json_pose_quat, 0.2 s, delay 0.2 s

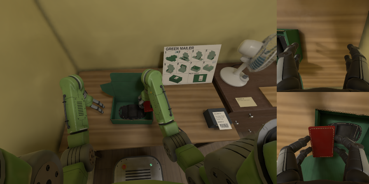R 455 -89 132, 0 -1 -100, -6 100 -1, 61, tips 18 -40 146, 18 37 146, -18 38 146, -18 -40 146. L 441 270 130, -1 1 -100, 6 100 1, 126, tips 18 74 146, 18 -74 147, -18 -74 147, -18 74 147. Base. Camera 103 -4 814, 55 -3 -84, -6 -100 0
{"right": {"position": [0.455, -0.089, 0.132], "rotation": [0.000, -0.029, 1.000, -0.005], "gripper": 0.061, "thumb": [0.018, -0.040, 0.146], "index": [0.018, 0.037, 0.146], "middle": [-0.018, 0.038, 0.146], "ring": [-0.018, -0.040, 0.146]}, "left": {"position": [0.441, 0.270, 0.130], "rotation": [0.003, -0.031, -1.000, -0.003], "gripper": 0.126, "thumb": [0.018, 0.074, 0.146], "index": [0.018, -0.074, 0.147], "middle": [-0.018, -0.074, 0.147], "ring": [-0.018, 0.074, 0.147]}, "base": [0.000, 0.000, 0.000]}

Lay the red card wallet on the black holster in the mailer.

{"right": {"position": [0.462, 0.012, 0.132], "rotation": [-0.002, 0.031, 1.000, -0.001], "gripper": 0.047, "thumb": [0.018, -0.028, 0.145], "index": [0.018, 0.020, 0.143], "middle": [-0.018, 0.020, 0.143], "ring": [-0.018, -0.020, 0.143]}, "left": {"position": [0.441, 0.271, 0.130], "rotation": [0.003, -0.031, -0.999, -0.003], "thumb": [0.018, 0.074, 0.147], "index": [0.018, -0.074, 0.146]}}
